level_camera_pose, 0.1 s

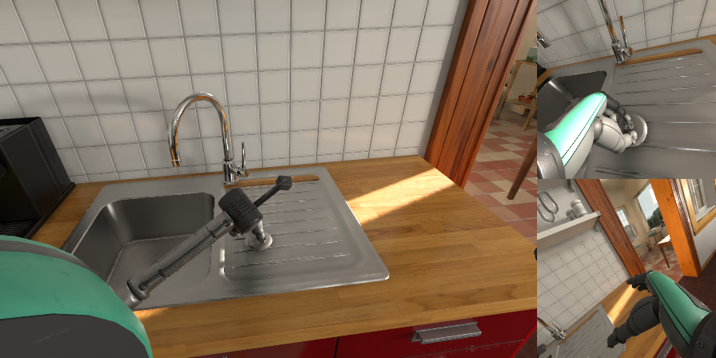R 332 218 245, -52 33 79, 78 -18 59, 96, tips 15 -12 123, 21 106 124, 4 106 125, -13 107 122, -28 104 102. L -42 475 519, 29 94 18, 52 0 -85, 11, tips 16 -28 124, 16 -64 125, 6 -45 63, -10 -43 56, -22 -42 50. Camera 1406, -2 52 85, 100 3 0
R583555311448533579578482559096t500500500i500500500m500500500r500500500l500500500 L489619380529594518552500415011t500500500i500500500m500500500r500500500l500500500

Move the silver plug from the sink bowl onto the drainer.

L489615379531593519552500415028t499514500i499485500m500502507r500502506l501502505
